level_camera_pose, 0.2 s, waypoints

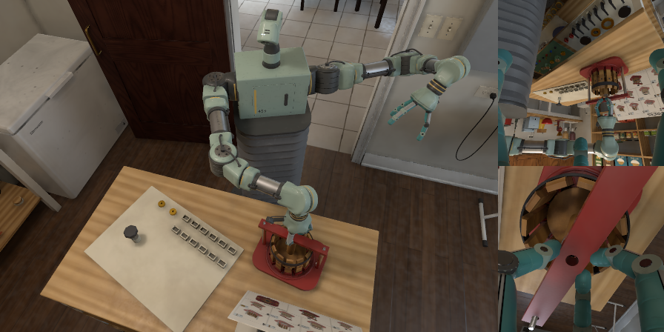R 117 1075 472, -2 100 -1, 45 2 89, 28, tips 0 -31 147, 14 11 143, -14 11 143. L 534 917 834, -52 82 -26, 76 29 -59, 142, tips 0 82 147, 71 -41 147, -71 -41 147. Base. Camera 1279, -3 81 58, 100 4 0
R529769368498600499545502589028t500500500i500500500m500500500 L634729458448582474576529441142t500500500i500500500m500500500 B500500500

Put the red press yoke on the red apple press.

R529769368498600498545502589014t500507498i500496500m500496500 L634729459
